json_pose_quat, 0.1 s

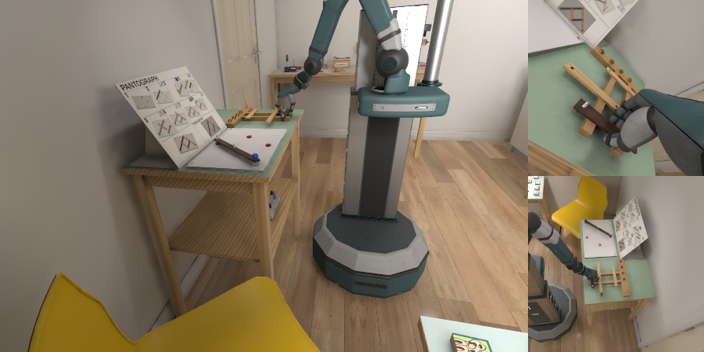R -20 -418 829, -8 -4 -100, -13 -99 5, 20, tips 15 31 125, 22 66 126, 4 66 126. Base. Camera 1270 -175 1174, -86 -25 -46, -24 97 -7
{"arm": {"position": [-0.020, -0.418, 0.829], "rotation": [0.022, 0.997, -0.066, -0.036], "gripper": 0.020, "thumb": [0.015, 0.031, 0.125], "index": [0.022, 0.066, 0.126], "middle": [0.004, 0.066, 0.126]}, "base": [0.000, 0.000, 0.000]}

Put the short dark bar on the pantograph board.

{"arm": {"rotation": [0.022, 0.997, -0.066, -0.037], "gripper": 0.003, "thumb": [0.016, 0.037, 0.124], "index": [0.022, 0.062, 0.126], "middle": [0.004, 0.061, 0.125]}}
